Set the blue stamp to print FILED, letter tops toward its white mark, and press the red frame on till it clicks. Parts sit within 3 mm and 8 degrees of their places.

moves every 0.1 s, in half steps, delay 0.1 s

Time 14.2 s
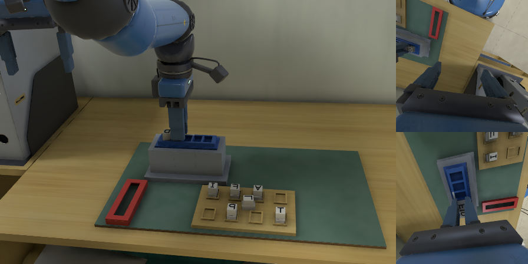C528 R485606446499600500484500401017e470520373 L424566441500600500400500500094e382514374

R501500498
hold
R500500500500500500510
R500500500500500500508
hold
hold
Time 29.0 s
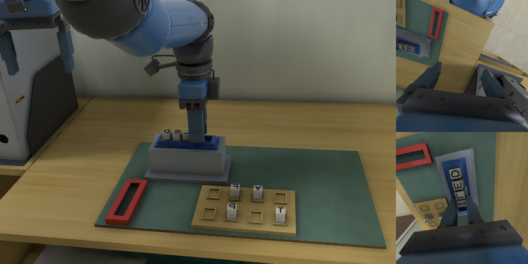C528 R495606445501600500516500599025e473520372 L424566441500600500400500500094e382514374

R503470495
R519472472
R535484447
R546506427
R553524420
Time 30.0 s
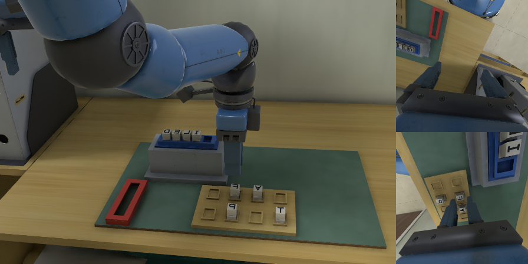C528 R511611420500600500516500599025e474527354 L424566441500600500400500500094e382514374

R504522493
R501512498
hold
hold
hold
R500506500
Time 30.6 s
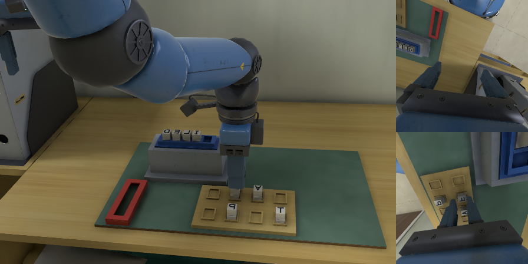C528 R512616419500600500516500599025e475527355 L424566441500600500400500500094e382514374

R500514500
R500518500
R500518500
R500514500
R500510500
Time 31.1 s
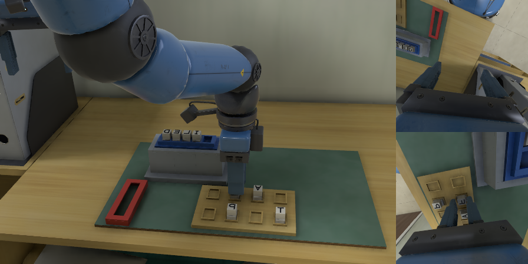C528 R512620419500600500516500599025e476526357 L424566441500600500400500500094e382514374

hold
hold
hold
R498500499500500500487
hold
R500500500
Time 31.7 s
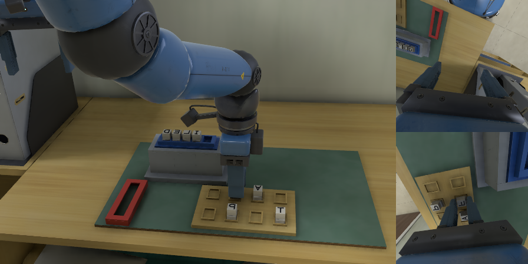C528 R512621419500600500516500599025e477526357 L424566441500600500400500500094e382514374

hold
hold
hold
R500488500
R499468502
R493446514499500502500
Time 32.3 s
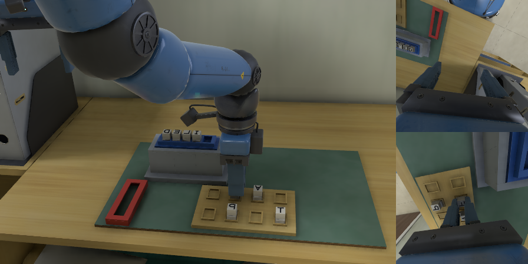C528 R512620419500600500516500599017e477526357 L424566441500600500400500500094e382514374

R482424534498500506500
R471424558495500511500
R463440578492498512500
R462460583492498512500
R466480573494500513500
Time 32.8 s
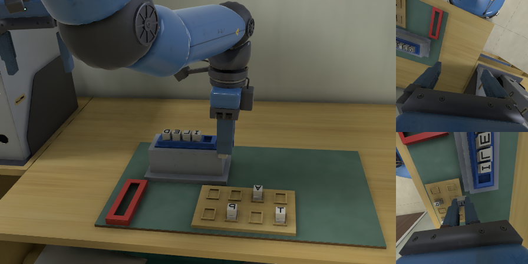C528 R506603431494600497516504599017e477523363 L424566441500600500400500500094e382514374

R475496553496500509500
R486508532499500504500
R494510513
hold
hold
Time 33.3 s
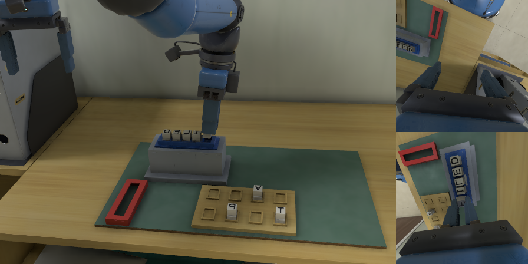C528 R500602444487599493515509598017e480515378 L424566441500600500400500500094e382514374

R500500500
hold
hold
R499504502
R497506501499500502500
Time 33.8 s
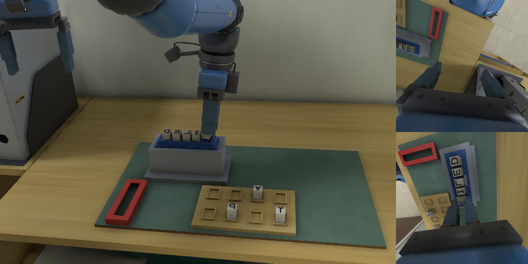C528 R500602444487599493515509598017e480515378 L424566441500600500400500500094e382514374

R497506501
R500506500
R503504502
R505502503501500498500
R503502502503500492500
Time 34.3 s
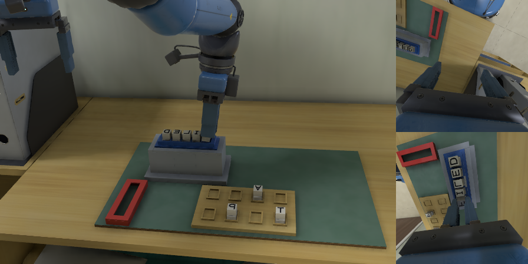C528 R500604444486599493515509598017e481513380 L424566441500600500400500500094e382514374

R500504500507498486500
R498508499509500482500
R497510501508500484500
R497506501505500489500
R500502500502500497500
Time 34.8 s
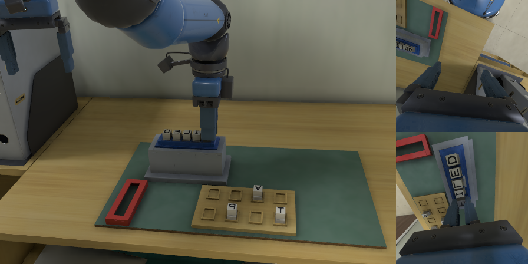C528 R500605444498600498515502599017e477518375 L424566441500600500400500500094e382514374

hold
hold
R500500500500500500540
hold
hold
hold
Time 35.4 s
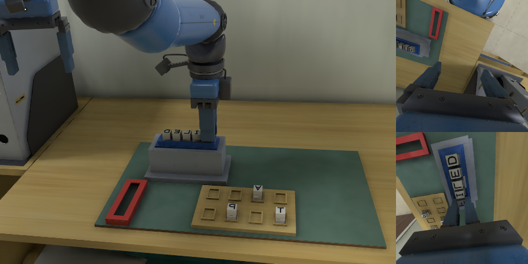C528 R500606444500600499515501599017e476519374 L424566441500600500400500500094e382514374

hold
hold
hold
hold
R498490499
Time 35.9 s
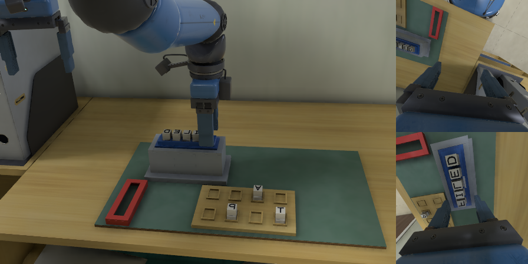C528 R500606444500600499515501599057e476519374 L424566441500600500400500500094e382514374

R497474498
R480470487500488500500
R452476468500472500500
R424492452500450500500
R410508443500426500500
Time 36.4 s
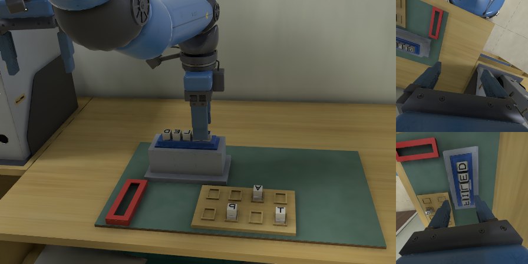C528 R495600441500600500505500600057e472523367 L424566441500600500400500500094e382514374

R405522440500410500500
R407534441500404500500
R415542447499402502500
R427546454499402502500
R442546464499410502500
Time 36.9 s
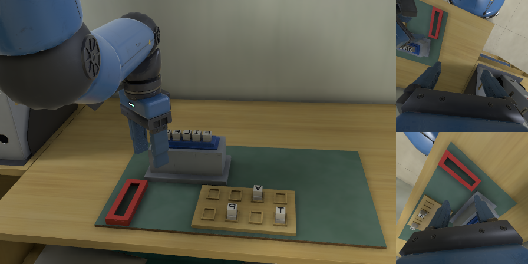C528 R470607425501600500429501571057e463530348 L424566441500600500400500500094e382514374

R457546474499426502500
R475540483501448503500
R489530491502472501500
R497518498500490500500
hold
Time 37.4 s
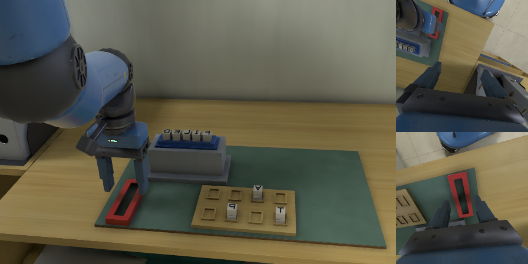C528 R460618418500600500402500518057e461530344 L424566441500600500400500500094e382514374

R500500500
hold
hold
R500508500
R500518500
